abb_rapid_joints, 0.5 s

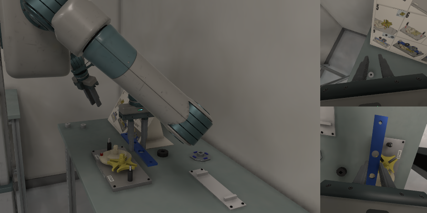R joints 47 21 -85 123 49 -101 6, 365 -23 106, 1 0 -100, -100 0 -1, 36. L joints 24 89 -80 136 9 -61 -70, 337 504 127, 41 23 -88, 49 -87 0, 34. Torso joints 935. Base. Camera -20 -1011 592, 41 86 -30, 91 -42 4
T_ROB_R: MoveAbsJ [46.7,20.7,-85.2,123.0,49.0,-101.4,6.2], vmax, fine, tool0;
T_ROB_R: g_MoveTo 35.5;
T_ROB_L: MoveAbsJ [23.5,89.2,-80.4,136.5,8.9,-61.3,-70.0], vmax, fine, tool0;
T_ROB_L: g_MoveTo 33.6;
Set_torso [935.1];
Set_base [0.0,0.0,0.0];

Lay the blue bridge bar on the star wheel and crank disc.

T_ROB_R: MoveAbsJ [50.2,12.2,-96.1,122.7,49.0,-98.8,18.9], vmax, fine, tool0;
T_ROB_R: g_MoveTo 25.5;
T_ROB_L: MoveAbsJ [23.5,89.1,-80.4,136.7,8.9,-61.6,-70.0], vmax, fine, tool0;
Set_base [-0.1,0.0,0.0];
